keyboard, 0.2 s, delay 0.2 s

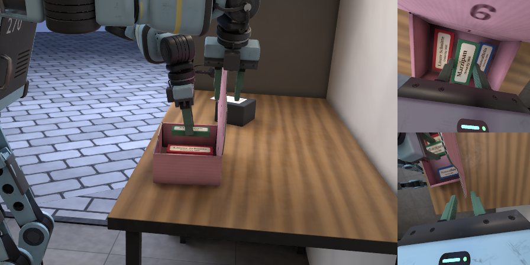R 74 236 979, -1 96 27, 100 2 -2, 32. L -6 373 1151, 18 98 0, -2 0 -100, 44. Base. Camera 480, 2 32 95, 100 -5 0

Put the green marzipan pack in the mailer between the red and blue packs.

R> x2 L> d2 f37 s3 x2
